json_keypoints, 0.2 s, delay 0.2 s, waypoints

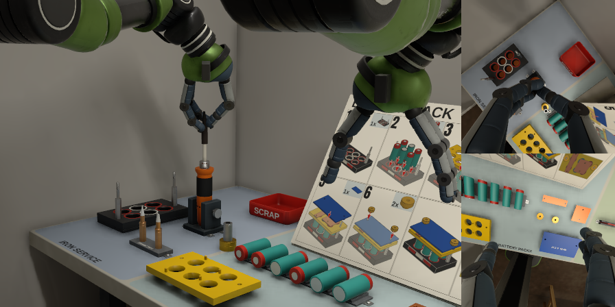R 518 22 1003, 4 2 -100, 44 -90 0, 126, tips 0 -75 146, 12 74 147, -12 74 147. L 549 488 1014, 18 28 -94, 82 -57 -1, 0, tips 0 5 143, 12 0 143, -12 -12 147. Base. Camera -47 -471 1178, 55 81 -20, 83 -56 1
{"right": {"points": [512.9, 19.1, 1122.4, 485.8, 87.1, 1002.5, 550.4, -43.9, 1002.6], "thumb": [0.0, -74.8, 145.6], "index": [11.5, 73.6, 146.7], "middle": [-11.5, 73.6, 146.7]}, "left": {"points": [526.5, 454.3, 1126.8, 556.9, 482.5, 1013.8, 540.4, 493.9, 1014.0], "thumb": [0.0, 5.2, 143.1], "index": [11.5, 0.0, 143.3], "middle": [-11.5, -11.7, 147.2]}, "base": [0.0, 0.0, 0.000]}

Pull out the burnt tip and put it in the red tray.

{"right": {"points": [512.8, 19.5, 1122.5, 485.7, 87.5, 1002.6, 550.4, -43.5, 1002.7]}, "left": {"points": [532.7, 453.2, 1117.3, 558.1, 482.6, 1003.4, 541.7, 494.0, 1004.4], "thumb": [0.0, 2.2, 142.1], "index": [11.5, -0.2, 142.4], "middle": [-11.5, 3.4, 140.1]}, "base": [0.3, 0.0, 0.000]}
